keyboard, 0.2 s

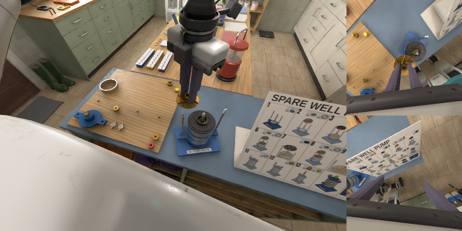R 481 157 40, 0 100 0, 62 0 -78, 128. L 44 285 278, -1 100 0, 65 1 -76, 21. Base. Head 23 54. Camera 1358, 0 81 58, 100 0 0

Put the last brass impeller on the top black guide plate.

L> d35 r1 s16 e3 x8
